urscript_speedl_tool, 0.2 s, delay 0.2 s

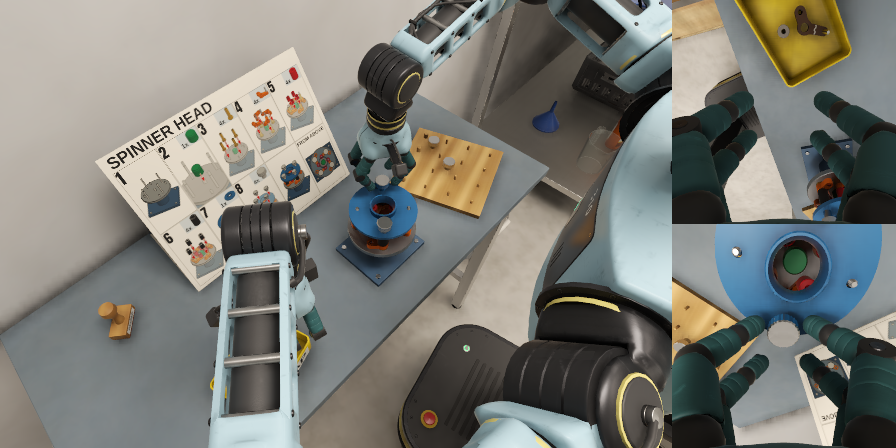R 53 575 501, -2 100 8, -97 0 -23, 29, tips 19 -22 131, 19 23 131, -19 21 131, -19 -21 131. L -91 564 223, 0 100 0, -50 0 86, 46, tips 19 31 131, 19 -31 131, -19 -32 131, -19 31 131. Base. Camera 739, -4 82 56, 100 5 0

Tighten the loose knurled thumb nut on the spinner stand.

speedl(in_tool([0.006, 0.024, -0.004, -0.18, 0.00, -2.21]), a=5) # right
rq_move(189) # right
set_thumb([0.000, 0.000, 0.000]) # right
set_index([0.000, 0.000, 0.000]) # right
set_middle([0.000, 0.000, 0.000]) # right
set_ring([0.000, 0.000, 0.000]) # right
speedl(in_tool([0.000, 0.000, 0.000, 0.00, 0.00, 0.00]), a=5) # left
rq_move(151) # left
set_thumb([0.000, 0.000, 0.000]) # left
set_index([0.000, 0.000, 0.000]) # left
set_middle([0.000, 0.000, 0.000]) # left
set_ring([0.000, 0.000, 0.000]) # left
set_base([0.000, 0.000, 0.00])
